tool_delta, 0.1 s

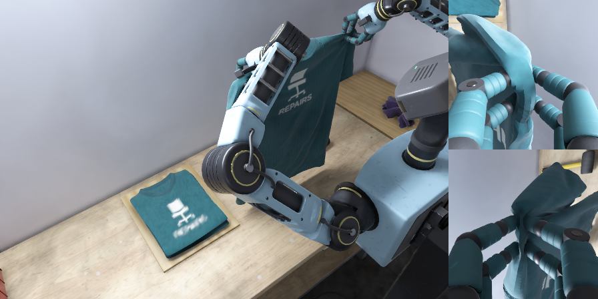R 371 518 1016, -37 75 56, 42 66 -62, 0, tips 18 -10 129, 19 6 128, -19 7 128, -19 -9 129. L 38 520 793, -37 74 55, -42 -67 62, 0, tips 19 9 129, 19 -6 129, -19 -7 129, -19 9 130. Base. Camera 2049, -3 71 71, 100 5 0

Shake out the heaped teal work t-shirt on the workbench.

R498460484t501519490i500475483m500474482r500529482 L498541484500500500500t500480489i500529480m500529480r500469479 B500500500
